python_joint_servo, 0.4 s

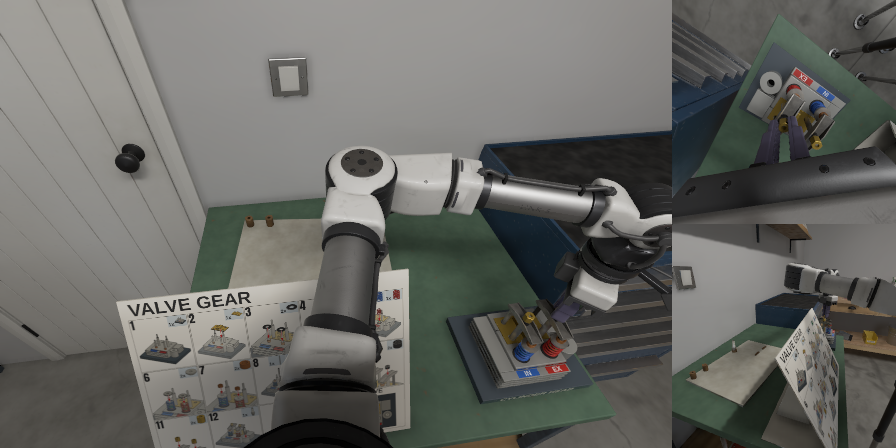R joints 9 97 90 103 -97 -89 22, 489 -438 160, 1 0 -100, -73 68 -1, 13. Torso joints 682. Base. Camera 250 -11 657, 71 -10 -70, -13 -99 0
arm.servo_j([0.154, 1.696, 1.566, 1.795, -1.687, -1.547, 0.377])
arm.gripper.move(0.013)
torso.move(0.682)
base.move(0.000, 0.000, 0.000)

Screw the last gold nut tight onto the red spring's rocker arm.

arm.servo_j([0.153, 1.653, 1.547, 1.796, -1.653, -1.572, 1.245])
arm.gripper.move(0.003)
torso.move(0.685)
